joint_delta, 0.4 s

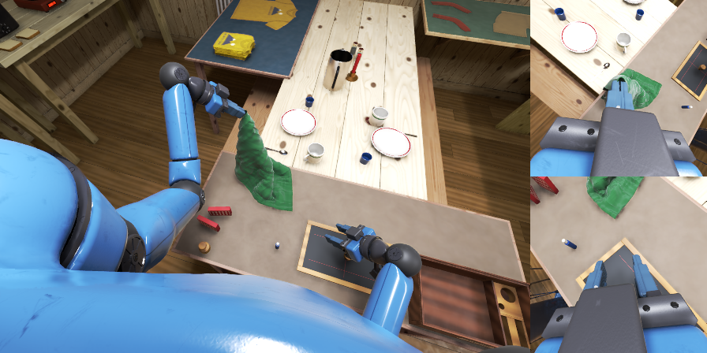R joints 12 -22 125 39 -87 -66, 371 -134 142, 36 57 -74, 85 -53 0, 45. L joints 23 30 98 48 -111 -56, 612 268 335, 37 -60 -71, -85 -53 0, 1. Torso joints 723. Base. Camera 95 20 867, 49 15 -86, 29 -96 0

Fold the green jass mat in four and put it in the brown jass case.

R493499501495507511500 L500500500500500500499
